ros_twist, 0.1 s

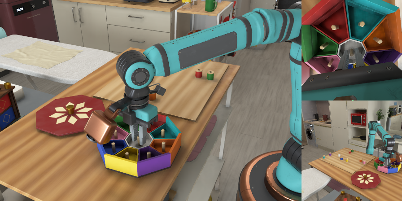R 592 490 35, 0 0 -100, -96 27 0, 20. Base. Camera 288 1107 579, 34 -79 -52, -93 -38 -2

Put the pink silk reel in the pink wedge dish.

twist: {linear: {x: 0.000, y: 0.000, z: 0.060}, angular: {x: 0.00, y: 0.00, z: 0.00}}
gripper: {position: 0.020}
cmd_vel: {linear: {x: 0.000, y: 0.000}, angular: {z: 0.00}}
